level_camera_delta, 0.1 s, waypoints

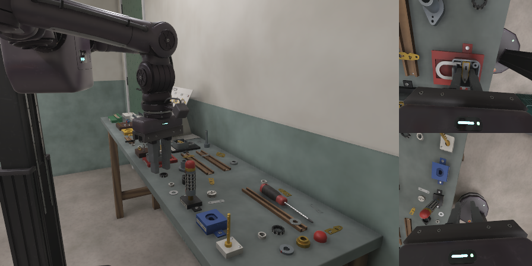R -95 240 607, 0 100 0, -69 0 -72, 23. L -190 378 1080, 5 100 -7, -90 1 -44, 18. Base. Camera 411, 0 26 97, 100 1 0

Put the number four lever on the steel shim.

R500500499500499501500 L500491501501500501500 B500500500
